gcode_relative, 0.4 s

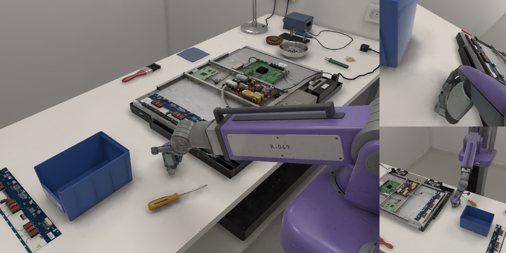R 603 94 799, -3 15 -99, 88 -46 -10, 0, tips 18 33 104, 19 62 104, 7 36 86, -9 31 78, -18 32 70. Camera -45 626 1596, 57 -56 -59, -71 -70 -2

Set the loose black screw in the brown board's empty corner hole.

G91 G1 X-0.3 Y1.0 Z-2.4 A0.0 B0.0 C0.0 S0.7
